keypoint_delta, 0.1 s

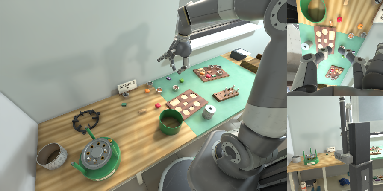R 179 450 644, -2 100 2, -61 -3 79, 17, tips 0 -22 176, 30 124 157, 0 19 178, -30 122 159. Camera 767, -3 72 69, 100 4 0

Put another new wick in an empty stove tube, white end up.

R550500518501500504505501495t500500500i500500500m500500500r500503497
